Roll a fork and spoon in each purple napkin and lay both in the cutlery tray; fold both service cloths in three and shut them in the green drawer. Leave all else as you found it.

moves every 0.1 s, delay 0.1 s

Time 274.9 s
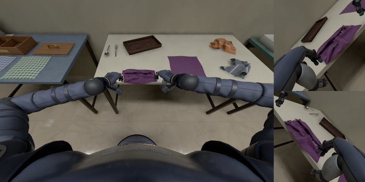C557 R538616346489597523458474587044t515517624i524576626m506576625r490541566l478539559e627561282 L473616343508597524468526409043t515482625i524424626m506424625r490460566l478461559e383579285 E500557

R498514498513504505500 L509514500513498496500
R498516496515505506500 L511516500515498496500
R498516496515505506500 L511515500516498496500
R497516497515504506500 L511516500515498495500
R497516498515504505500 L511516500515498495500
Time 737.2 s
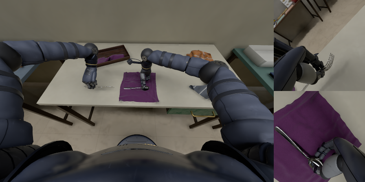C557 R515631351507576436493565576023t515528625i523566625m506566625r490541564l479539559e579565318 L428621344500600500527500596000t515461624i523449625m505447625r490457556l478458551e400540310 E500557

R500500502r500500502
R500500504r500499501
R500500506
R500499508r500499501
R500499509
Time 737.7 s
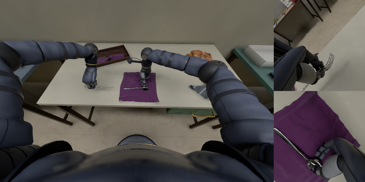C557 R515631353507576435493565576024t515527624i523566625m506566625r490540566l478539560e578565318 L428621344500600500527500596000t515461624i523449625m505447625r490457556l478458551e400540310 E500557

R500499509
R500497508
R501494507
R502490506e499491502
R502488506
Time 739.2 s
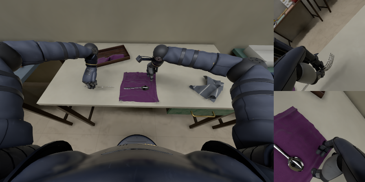C557 R527617357504597474489526596039t515520624i523574625m506574625r490540566l479539560e598557311 L428621344500600500527500596000t515461624i523449625m505447625r490457556l478458551e400540310 E500557

R528491488518499502500
R527493487516499502500
R517496492510499502500
hold
R500500501
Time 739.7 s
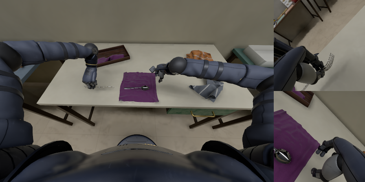C557 R538614353500600501487499599039t515520624i523574625m506574625r490540566l479539560e616556298 L428621344500600500527500596000t515461624i523449625m505447625r490457556l478458551e399540310 E500557

hold
hold
hold
R501500499
R500500499
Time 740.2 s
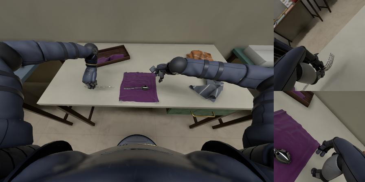C557 R538614353500600500487500599039t515520624i523574625m506574625r490540566l479539560e616556297 L428621344500600500527500596000t515461624i523449625m505447625r490457556l478458551e400540310 E500557

hold
hold
hold
R502500497501500501500t500496500i500504500m500504500 L522500503503500500500
R502500495502500502500t500490500i500510500m500510500 L544500507506499500500e521496512
R504500495503499503500 L551500508507499500500
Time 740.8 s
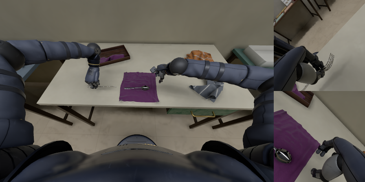C557 R539614352499600501487499599044t515518624i523576625m506577625r490540566l479539560e618556296 L435622345500600503527497596000t515461624i523449625m505447625r490457556l478458551e402540311 E500557

R505501495503499503500 L548500507508500500500
R503501495503500503500 L545501506508500500500
R501500495503500503500 L541501506507499500500
R501500495503499502500 L539501506507499500500
R503500495503499502500 L538501506507499500500
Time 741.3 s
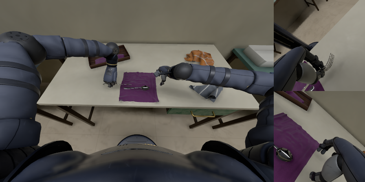C557 R540614350494600507486492599059t515510624i523584625m506584625r490540566l479539560e621558292 L460622349499599517526484595000t515461624i523449625m505447625r490457556l478458551e416539318 E500557

R503501494503499503500 L535502506507500500500
R503501495503500503500 L533502505507500500500
R503500495503499503500 L530502504507499500500
R503500495503499503500 L527502504508499500500e521496504
R502501495503500503500 L524502504508500500500
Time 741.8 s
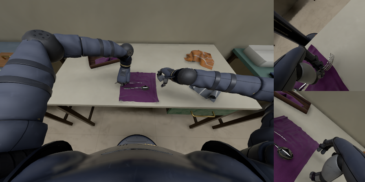C557 R542614347488598513485486598059t515510624i523584625m506584625r490540566l479539560e625559286 L479623353498595530525472593000t515461624i523449625m505447625r490457556l478458551e429540322 E500557

R503501495503500503500 L523502503507500500500
R502501495503499503500 L521505502508500500500
R502501495502499503500 L519507502509500500500
R502500494503499503500 L518508502510500500500
R503500494503499502500 L516509502510500500500e509506501
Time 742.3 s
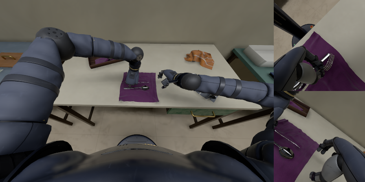C557 R542614345483597518485480597059t515510624i523584625m506584625r490540566l479539560e628560281 L491625355497589545525457587000t515461624i523449625m505447625r490457556l478458551e439539323 E500557

R503501495503500502500 L512510500510500500500e505509501
R502501495502500503500 L507510500509500500500e504507501
L503508500505500500500
L501507499502500500500
R500501500501500500500 L500507500
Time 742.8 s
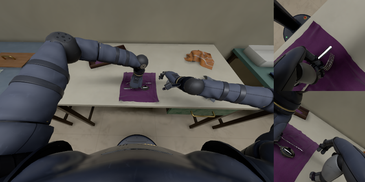C557 R543614343479595522486475596059t515510624i523584625m506584625r490540566l479539560e630561276 L496630356497582557525445580000t515461624i523449625m505447625r490457556l478458551e442542323 E500557

L499506500
hold
hold
L500503500t501481492m500504497
hold
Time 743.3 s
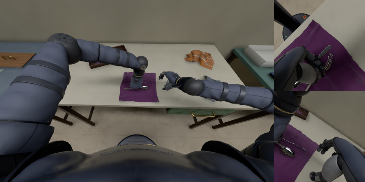C557 R543615343479595522486474596059t515510624i523584625m506584625r490540566l479539560e630561276 L496632356497582558525445580000t515462624i523449625m505449624r490457556l478458551e443543324 E500557

hold
hold
R500500501
R500500502
hold
hold
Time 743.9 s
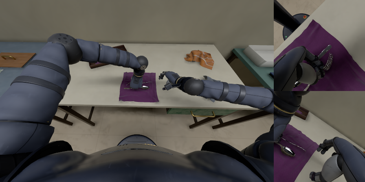C557 R544615343479595522486474596059t515510624i523584625m506584625r490540566l479539560e630561276 L496632356497582557525445580000t515462624i523450625m506449624r490457556l478458551e443543324 E500557

hold
L499502501t500490497i499505498m500502499
L500502502t500499500i500501500m500499500
L500501502t500502500i500499500m500499500
L500500502t500500499
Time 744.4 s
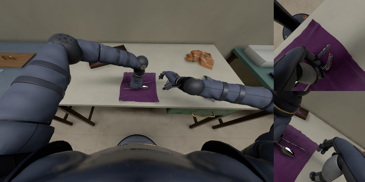C557 R544615343479595522486474596059t515510624i523584625m506584625r490540566l479539560e630561276 L496632356497582557525445580000t515463625i523449626m506448624r490457556l478458551e443543324 E500557

L501499503t500500499i500498500m500498500
L501498503t500501500i500497500m500497500
Lt500508500i500487500m500490500r500502503l500501503
Lt500507501i500490500m500491501r500503504
L500499499t500503500m500493501r500502506l501502506
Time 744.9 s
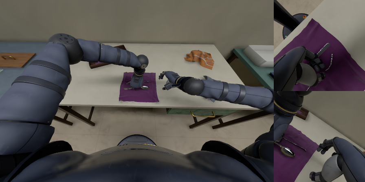C557 R544615343479595522486474596059t515510624i523584625m506584625r490540566l479539560e630561276 L496631357497582557525445580012t515468624i523441625m506442624r490458558l478459552e443543323 E500557

L500499498i501498500m500494502l500501503
L500497498m501494502l500500503
L500495497r500500502l500500502
L500493496r500500502
L500492495m500501499r500500502
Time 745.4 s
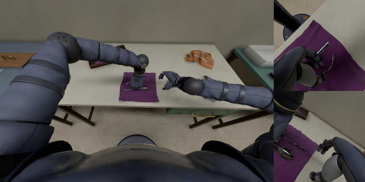C557 R544615343479595522486474596059t515510624i523584625m506584625r490540566l479539560e630561276 L496629356497582557525445580019t515470624i524436625m507434626r490460563l478460558e443542323 E500557

L500492494m500502499r500500502l501500501
L500492494499499500500t500505500i500495500m500497499
L499491494496497499500t500506500i500494500m500495500
L498491494493494498500l500501501
L496491495490492497500
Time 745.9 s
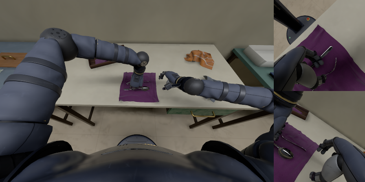C557 R544615343479595522486474596059t515510624i523584625m506584625r490540566l479539560e630561276 L496625353496584554522448583027t515474624i524432625m507432625r490460566l479460559e441539323 E500557

L493491495487490496500
L490491495486489495500
L488491495486489495500
L486491494487489496500
L483491494487489496500
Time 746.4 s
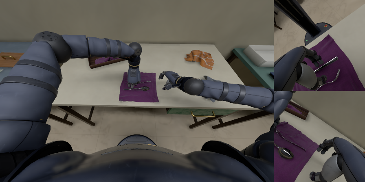C557 R544615343479595522486474596059t515510624i523584625m506584625r490540566l479539560e630561276 L491620349495595531501469595030t514475624i524430625m507431625r490460566l478461560e434541323 E500557

L481490493486489496500
L480490493486489496500
L479491492487490496500
L480491492488490496500
L487494496492494497500
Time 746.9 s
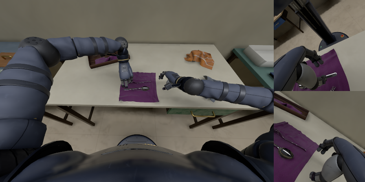C557 R544615343479595522486474596059t515510624i523584625m506584625r490540566l479539560e630561276 L480615344499600505479495598030t514475624i524430625m507431625r490460566l478461560e423544321 E500557

L496498499
hold
hold
hold
R499500500
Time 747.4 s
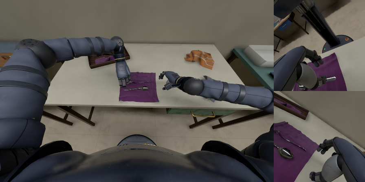C557 R544615343479595522486474596059t515510624i523584625m506584625r490540566l479539560e630561276 L478614343500600500476500597030t515475624i524430625m507431625r490460566l478461560e419545320 E500557

L499500500
L499501500
hold
hold
hold
L509503509500505500500t501499500i500501500m500501500
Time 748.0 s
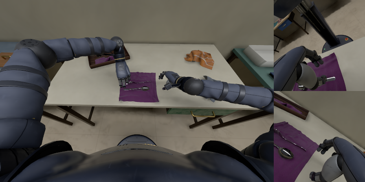C557 R543615343479595522486474596059t515510624i523584625m506584625r490540566l479539560e630561276 L478614343500600500476500597030t515475624i524430625m507431625r490460566l478461560e419545320 E500557

L518506518500510500500t501492499i499504499m499504499r500500499l500500499
L522507521500512501500t500498500i500501500m500501500r500500501l501500500
L521508520500512501500t501492498i500504499m500504499r500500499l501500499
L518509517501512500500t500501501i500502501m500502501r500500501l500500501
L515509515501512500500t500497500i500502500m500502500r500500499l500499500
